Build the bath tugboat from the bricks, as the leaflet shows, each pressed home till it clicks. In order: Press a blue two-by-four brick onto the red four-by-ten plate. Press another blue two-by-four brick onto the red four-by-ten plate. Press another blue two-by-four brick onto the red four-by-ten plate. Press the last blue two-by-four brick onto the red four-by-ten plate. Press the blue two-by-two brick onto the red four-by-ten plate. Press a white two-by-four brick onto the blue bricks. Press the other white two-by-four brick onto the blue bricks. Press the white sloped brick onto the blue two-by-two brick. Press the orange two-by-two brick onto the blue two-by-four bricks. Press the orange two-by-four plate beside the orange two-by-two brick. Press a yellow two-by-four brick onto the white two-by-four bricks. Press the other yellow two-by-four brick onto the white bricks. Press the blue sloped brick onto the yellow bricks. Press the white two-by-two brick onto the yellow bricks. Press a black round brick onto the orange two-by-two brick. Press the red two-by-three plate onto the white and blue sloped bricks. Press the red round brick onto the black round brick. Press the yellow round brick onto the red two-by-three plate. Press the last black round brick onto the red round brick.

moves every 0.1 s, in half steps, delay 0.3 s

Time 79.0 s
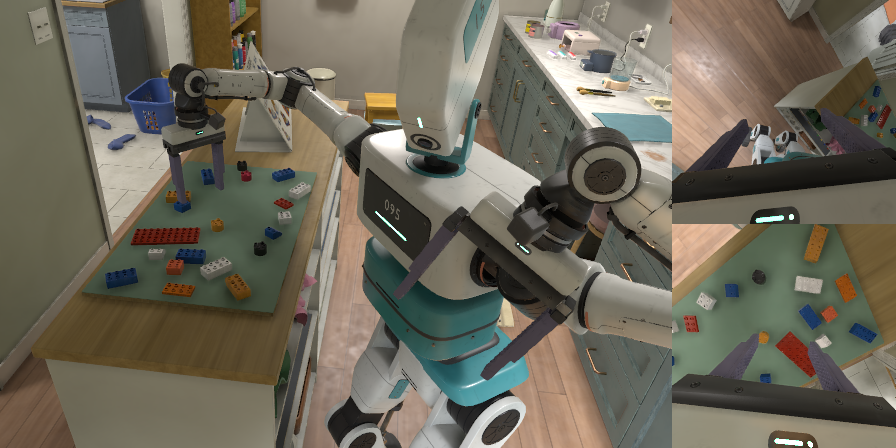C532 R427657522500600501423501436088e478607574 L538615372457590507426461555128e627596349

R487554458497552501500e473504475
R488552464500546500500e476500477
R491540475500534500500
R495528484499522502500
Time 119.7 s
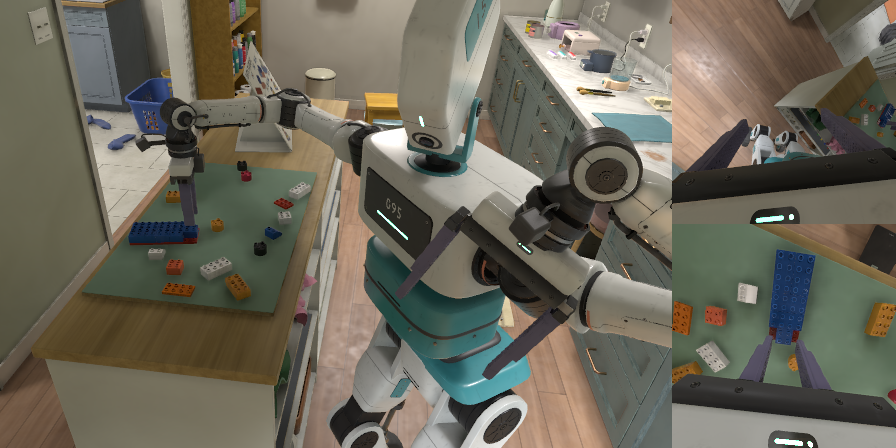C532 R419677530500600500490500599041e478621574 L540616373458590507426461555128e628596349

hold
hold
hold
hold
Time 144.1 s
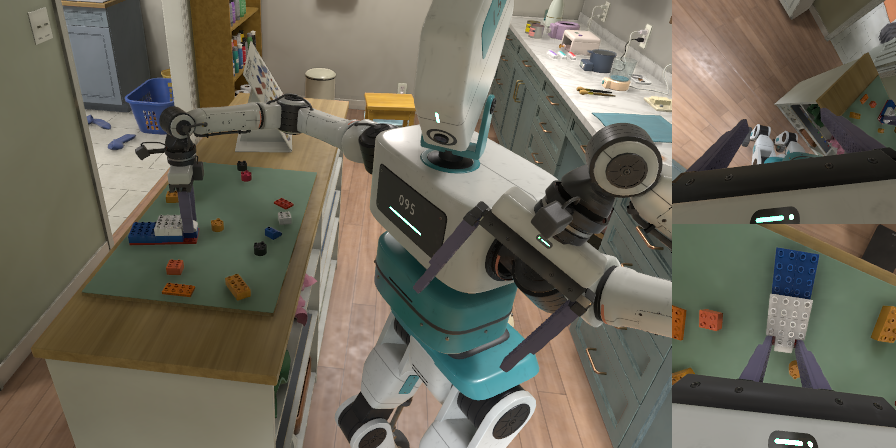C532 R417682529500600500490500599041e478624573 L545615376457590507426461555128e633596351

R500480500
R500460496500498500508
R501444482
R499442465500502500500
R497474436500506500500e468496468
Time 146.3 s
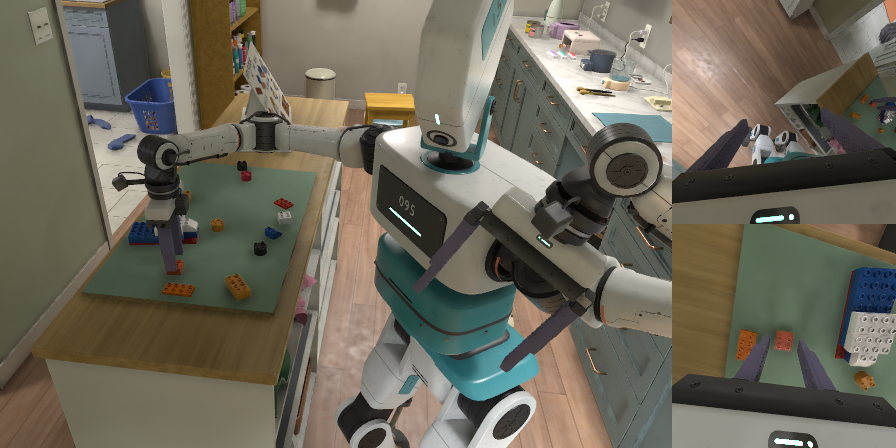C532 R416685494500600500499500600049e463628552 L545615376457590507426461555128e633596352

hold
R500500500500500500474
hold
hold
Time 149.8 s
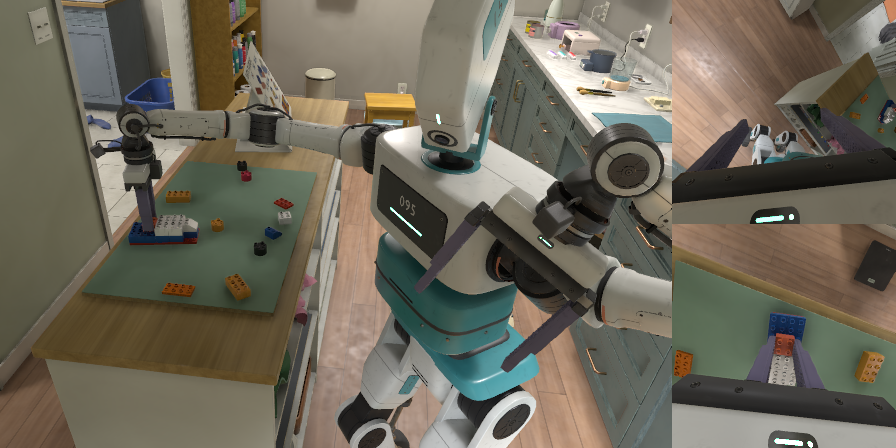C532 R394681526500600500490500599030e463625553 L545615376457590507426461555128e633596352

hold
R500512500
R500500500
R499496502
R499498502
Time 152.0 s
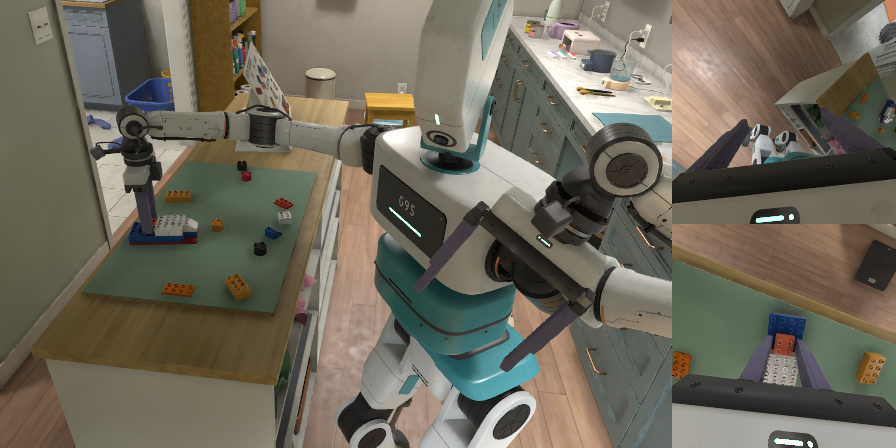C532 R393682527500600500490500599041e463625553 L545615376457590507426461555128e633596352

R519436467500478500500
R528454449500464500500
R536480435500452500500
R541500431500448500500e498498499
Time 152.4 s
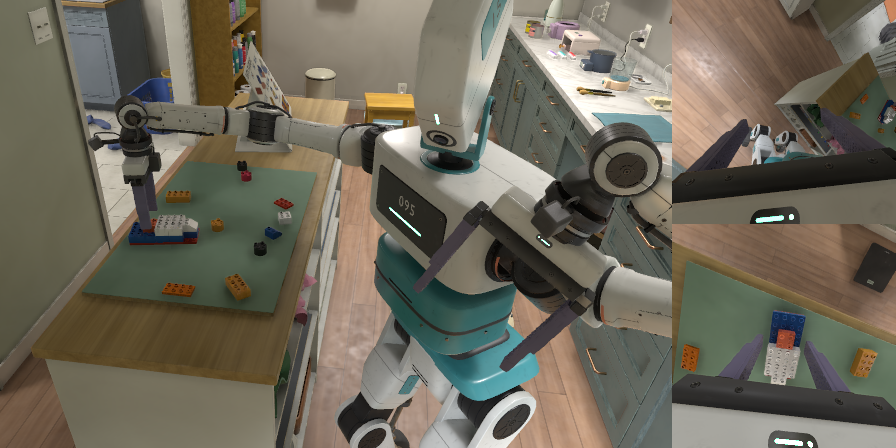C532 R394676526500600500488500599073e462623553 L545615376457590507426461555128e633596352

R541510431499446497500
R540516433499446497500
R538522432498448499500
R540522433498448499500
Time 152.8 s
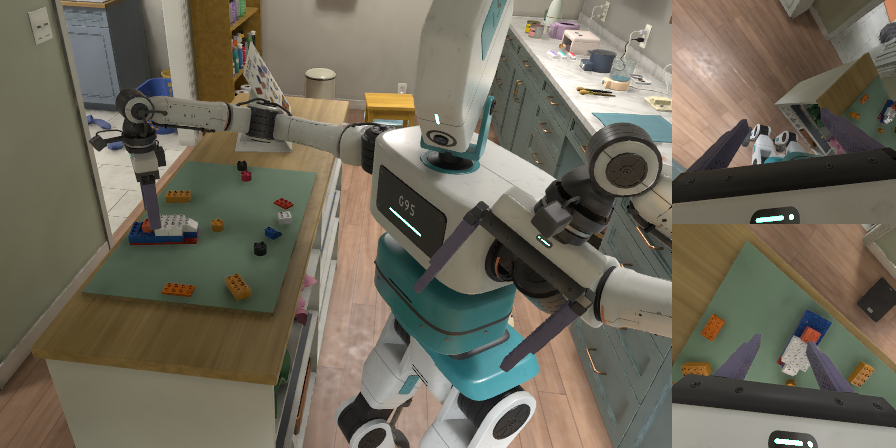C532 R401667514499600501459499591081e462621552 L545615376457590507426461555128e633596352

R540522433498448499500
R538524432500448500500
R537524434500448500500
R535522437498450499500
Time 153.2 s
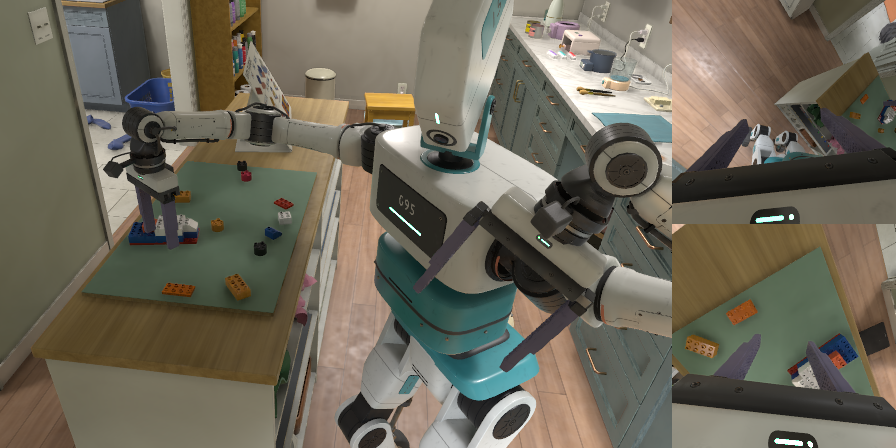C532 R409671499500600500426500567081e461623550 L545615376457590507426461555128e633596352

R533522445498456499500
R524522461498468499500
R513520477500480500500
R506512490
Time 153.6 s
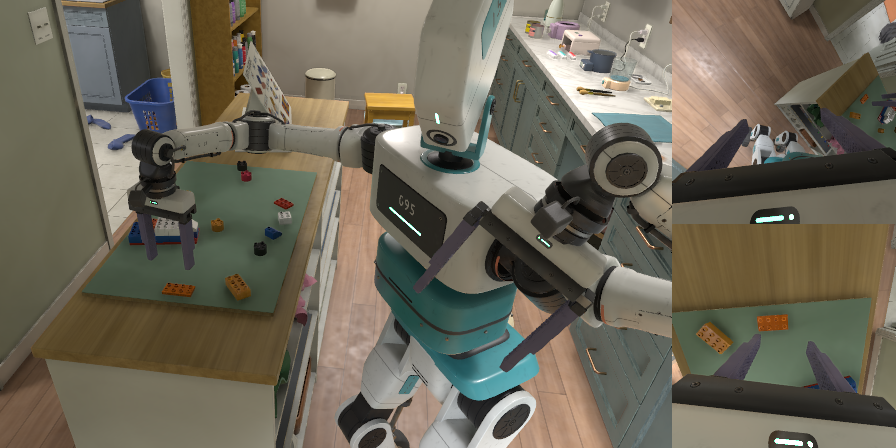C532 R418676484500600501405499532081e458626544 L545615376457590507426461555128e633596352

hold
R500500500498500499500
hold
hold
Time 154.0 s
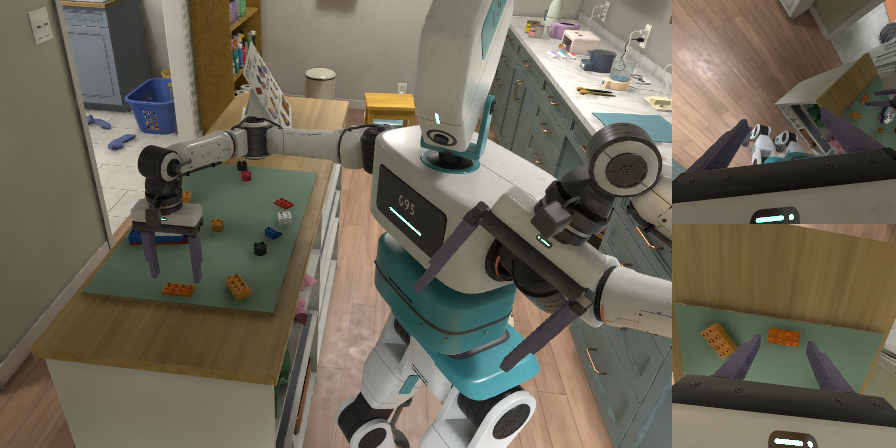C532 R423681476500600501401499511081e457627541 L545615376457590507426461555128e633596352

R500526500500500500497
R499550502
R499546502
R500526500
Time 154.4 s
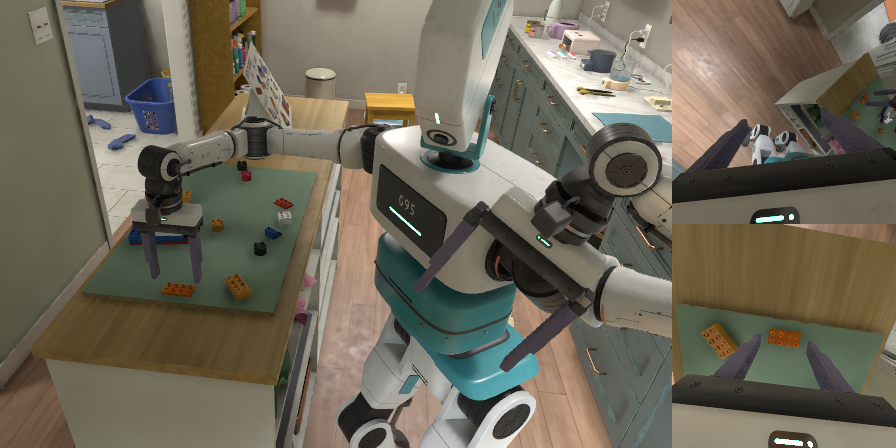C532 R423681476500600500401500511081e458627541 L545615376457590507426461555128e633596352

R500510500
R500504500
hold
R500502500500500500474
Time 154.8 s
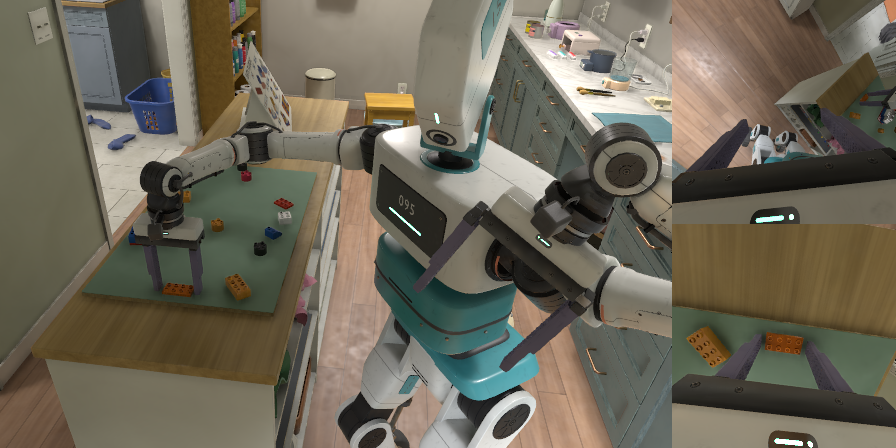C532 R422690476500600500401500510078e458631542 L545615376457590507426461555128e633596352

hold
hold
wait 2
R500502500501500498500
hold
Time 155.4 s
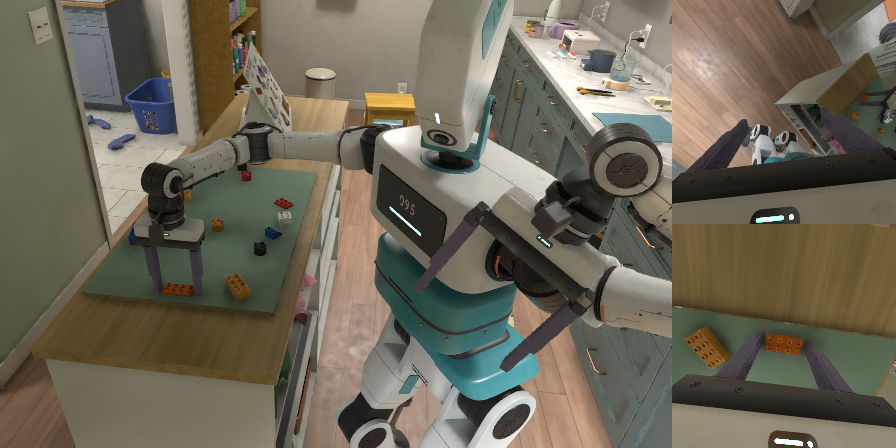C532 R422690476500600500401500511078e458631542 L545615376457590507426461555128e633596352

hold
R499482502500502500500
R495464509500506500500
R478454527500522500500
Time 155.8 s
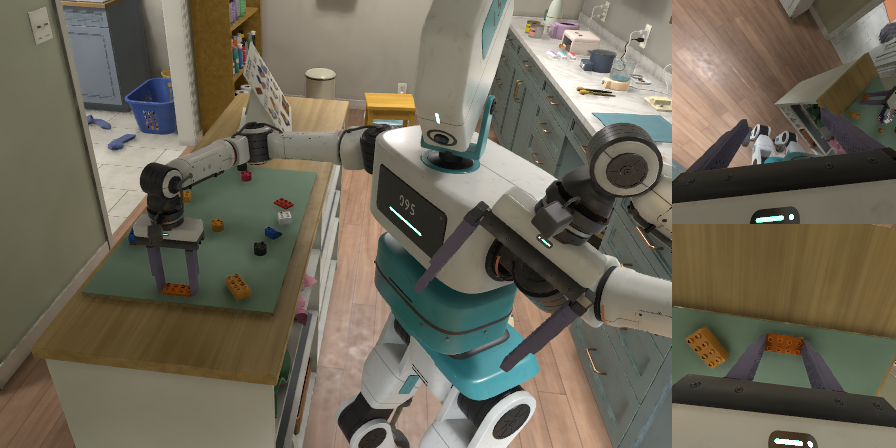C532 R422690476500600500401500511063e458631542 L545615376457590507426461555128e633596351

R462456547500540500500
R455464560500548500500
R453474563500550500500
R450478564502550501500
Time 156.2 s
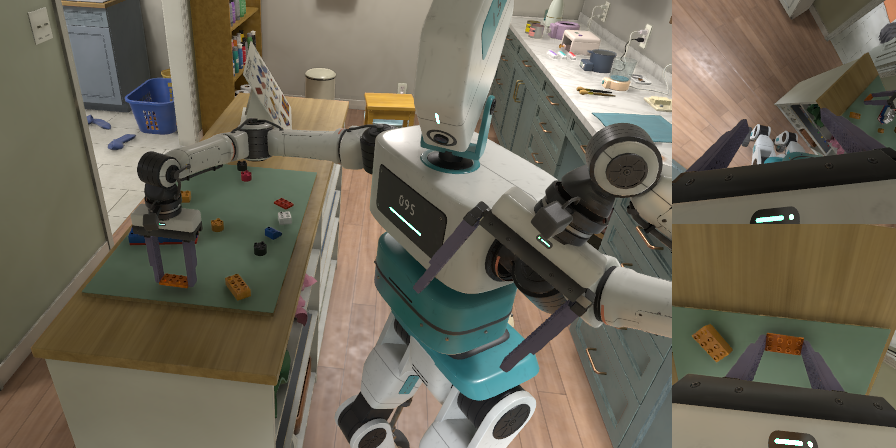C532 R420683479500600500402500518063e458628543 L545615376457590507426461555128e633596352

R449480566502548501500
R450480564502548501500
R452480565502550501500
R449482566502550501500
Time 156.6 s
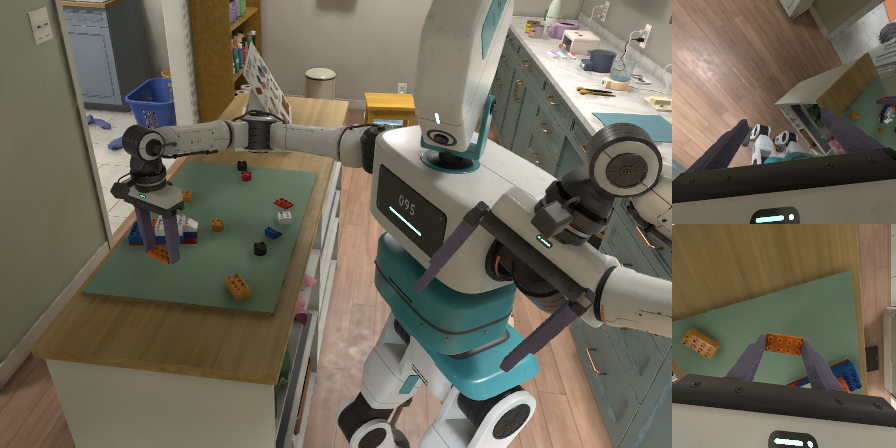C532 R410677493501600500416500554063e459625547 L545615376457590507426461555128e633596352

R449484566502548501500
R450488564501548503500
R450496564501548503500
R455508560502544501500
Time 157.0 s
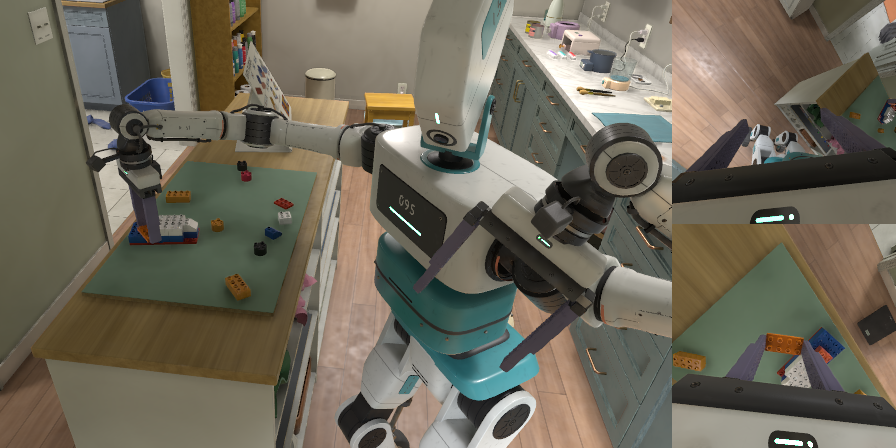C532 R399673508501600500442501581063e459623547 L545615376457590507426461555128e633596351

R464520548502538501500
R477528528502528501500
R489528512502516501500
R495516504501508503500
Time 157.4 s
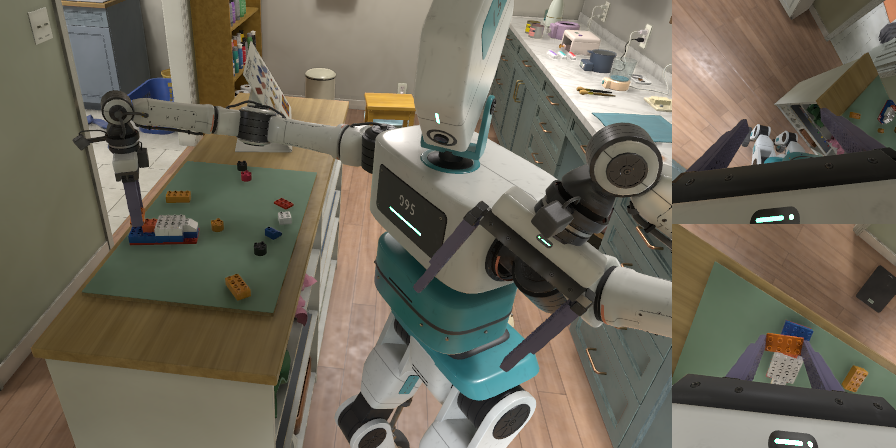C532 R389672522501600500475501597063e458620544 L545615376457590507426461555128e633596351

hold
R500500500500500500500
hold
hold
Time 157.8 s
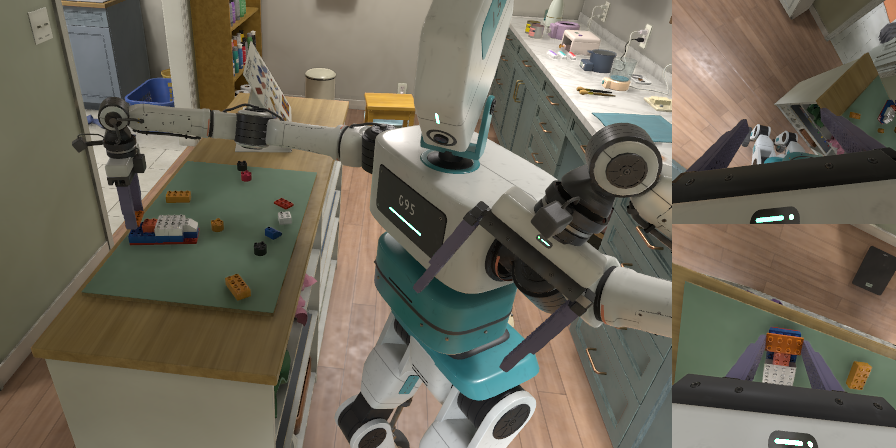C532 R385677526500600500490500599063e457621542 L545615376457590507426461555128e633596351

R502508501
R503518499500498500500
R503522499
R503520499
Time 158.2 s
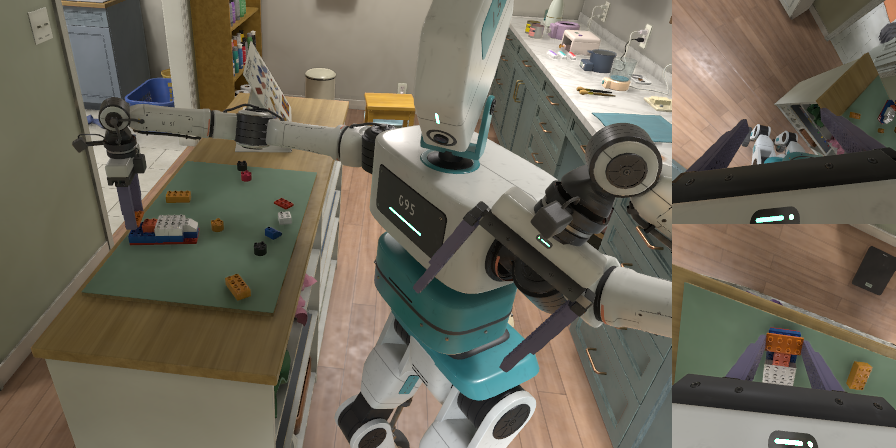C532 R385677526500600500490500599063e457621542 L545615376457590507426461555128e633596352

R502516501
R502514501
R500518500
R500524500
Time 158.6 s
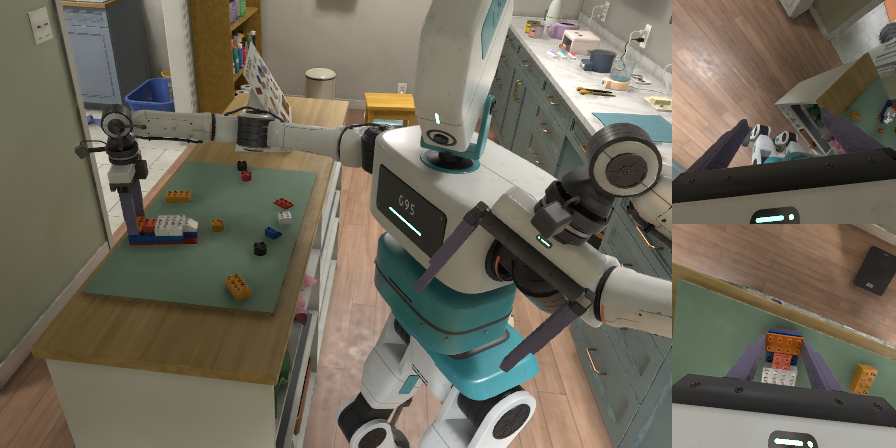C532 R386681526500600501489499599063e458624543 L545615376457590507426461555128e633596352

R500532500
R500538500
R500540500
hold
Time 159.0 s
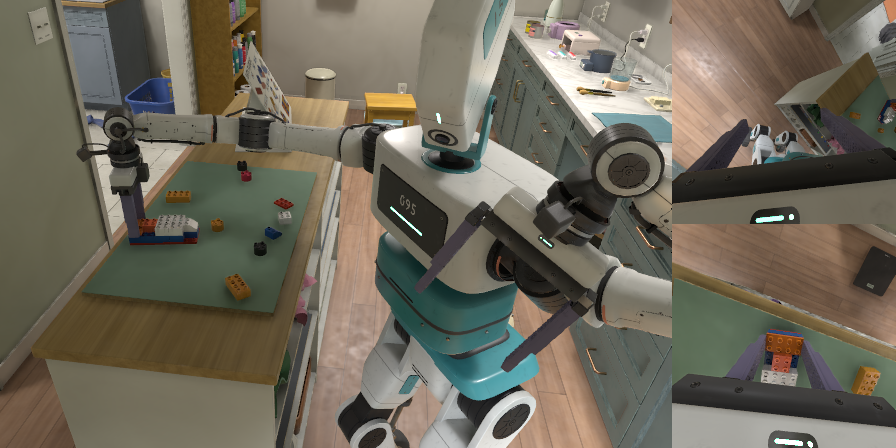C532 R386683526499600500489500599063e458624544 L545615376457590507426461555128e633596351

hold
hold
R500518500
R500504500499500497510
R500500500
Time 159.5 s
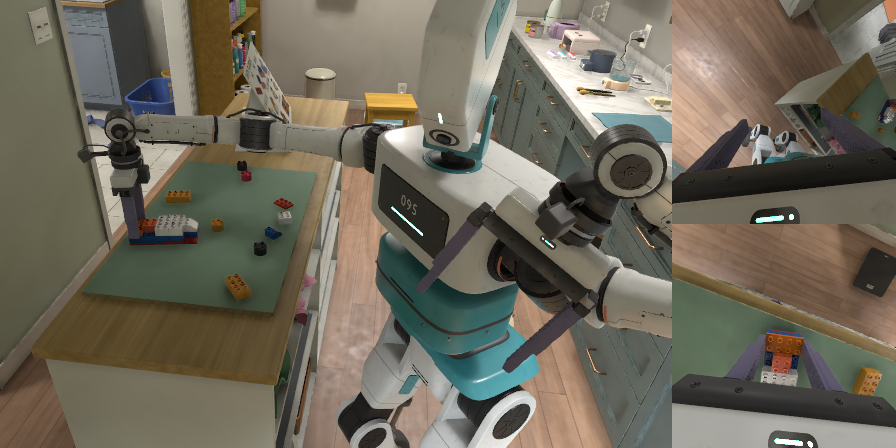C532 R386683526499600500489500599063e458625544 L546615376457590507426461555128e633596351

hold
hold
R501496498500500500476
R501478498
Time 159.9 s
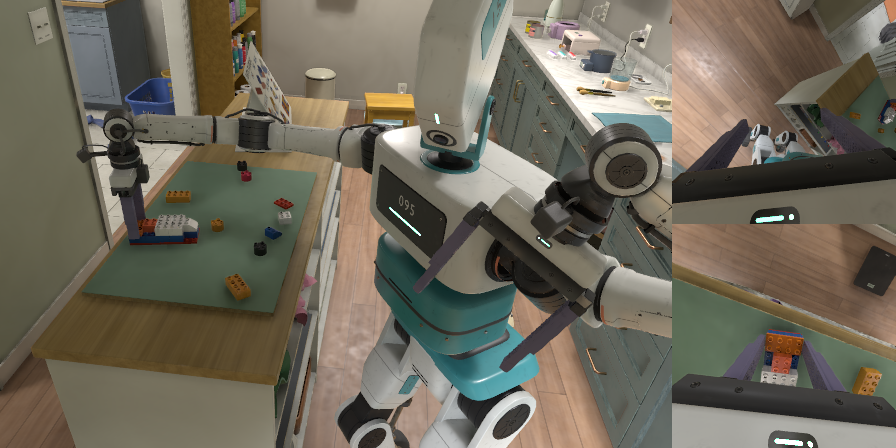C532 R386683526500600500489500599066e458625544 L545615376457590507426461555128e633596352

R501458503
R504442518
R508438539
R516466569
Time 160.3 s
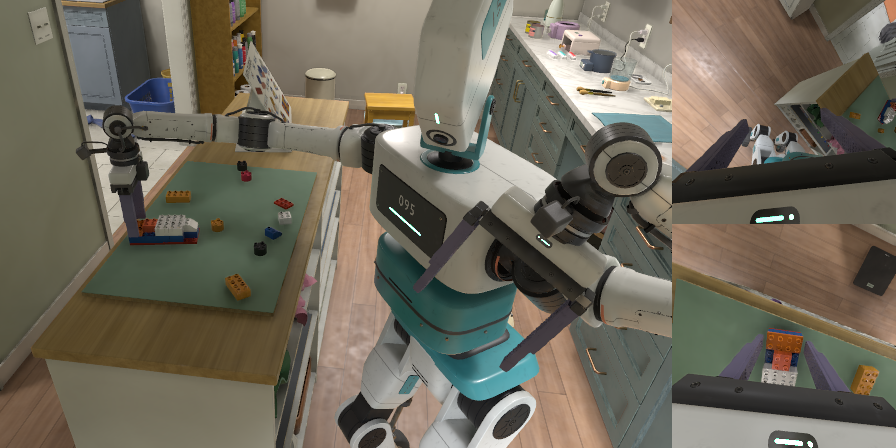C532 R386680526500600500489500599073e458624544 L545615376457590507426461555128e633596352

R524502592
R526520602
R526522602
R526522600
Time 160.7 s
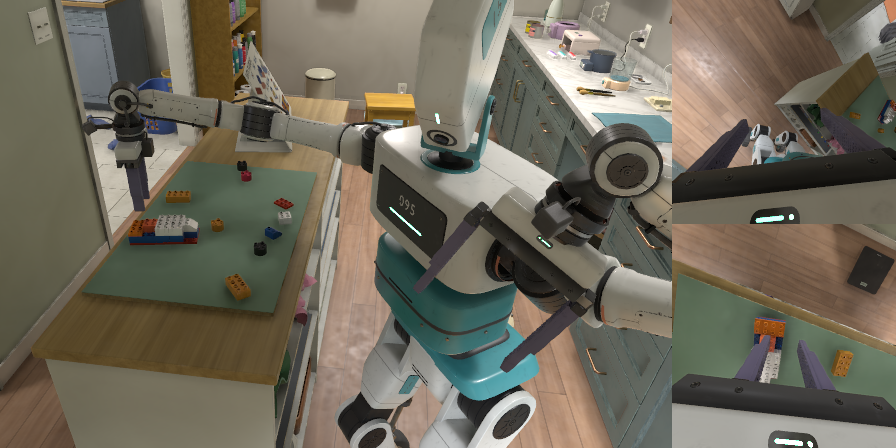C532 R388671534500600500489500599049e460619549 L545615376457590507426461555128e633596352

R525520599
R520520587
R518520570
R512520548
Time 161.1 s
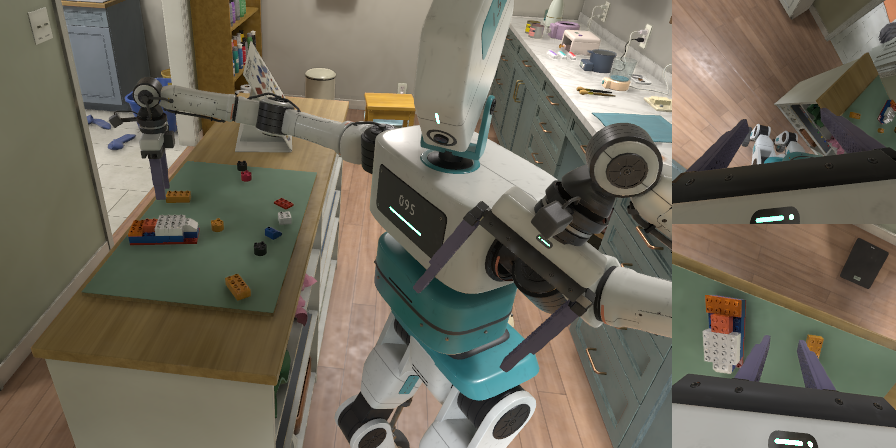C532 R394675557500600500489500599049e468621561 L545615376457590507426461555128e633596352

R507516529
R504510514
hold
hold
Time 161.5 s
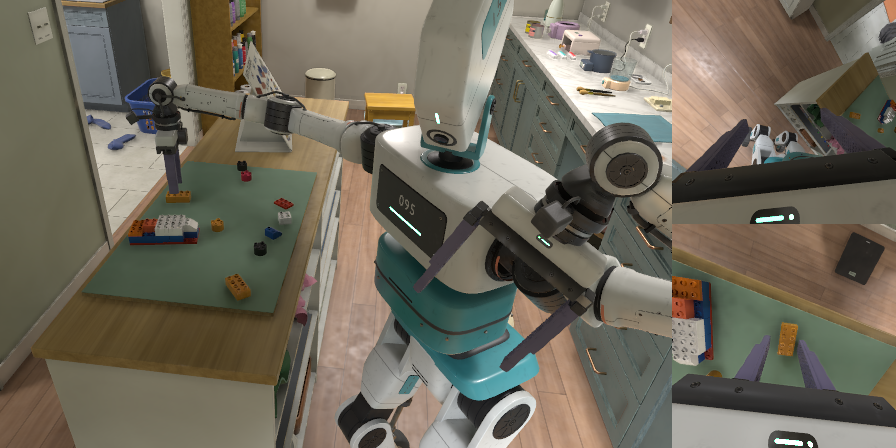C532 R398679573500600500489500599049e472622567 L545615376457590507426461555128e633596351

hold
R498520499500500500497
R497538501
R500536500
R500524500
